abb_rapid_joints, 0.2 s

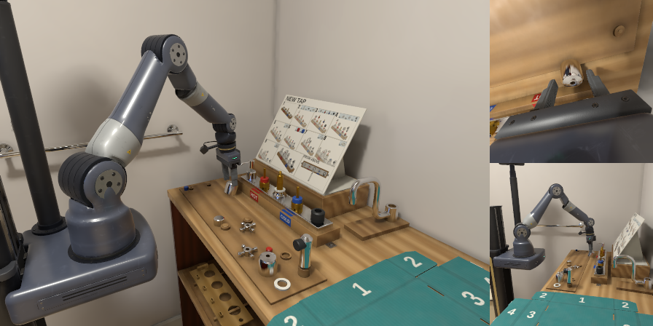R joints -27 48 80 -3 48 29, 521 231 61, 9 0 -100, -1 100 0, 59. Torso joints 550. Base. Camera 51 -730 510, 46 82 -34, 87 -49 -1
MoveAbsJ [-27.4,47.7,79.7,-2.8,48.2,28.8], vmax, fine, tool0;
g_MoveTo 58.7;
Set_torso [550.0];
Set_base [0.0,0.0,0.0];

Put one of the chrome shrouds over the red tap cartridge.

MoveAbsJ [-27.4,50.2,79.6,-2.9,45.8,28.9], vmax, fine, tool0;
